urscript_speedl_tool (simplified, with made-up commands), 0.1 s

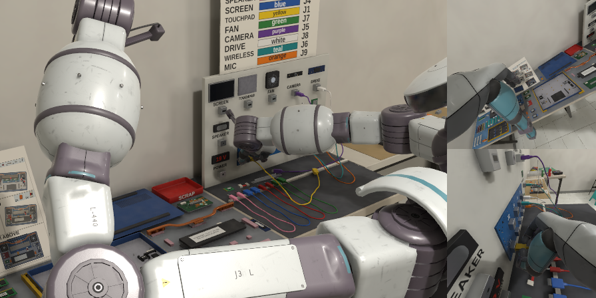R 97 820 1917, -32 81 49, 85 2 53, 2, tips 23 43 132, 27 74 135, 9 56 79. L -240 404 1095, 0 100 0, 63 0 -78, 119, tips 21 14 152, 30 -130 154, 6 -130 154. Base. Camera 887, 1 38 93, 100 -1 0

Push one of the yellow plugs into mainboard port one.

right: speedl(in_tool([0.000, 0.000, 0.000, 0.00, 0.00, 0.00]), a=5)
right: rq_move(255)
right: set_thumb([0.000, 0.000, 0.000])
right: set_index([0.000, 0.000, 0.000])
right: set_middle([0.000, 0.000, 0.000])
left: speedl(in_tool([0.000, 0.000, 0.000, 0.00, 0.00, 0.00]), a=5)
left: rq_move(0)
left: set_thumb([0.000, 0.000, 0.000])
left: set_index([0.000, 0.000, 0.000])
left: set_middle([0.000, 0.000, 0.000])
set_base([0.000, 0.000, 0.00])
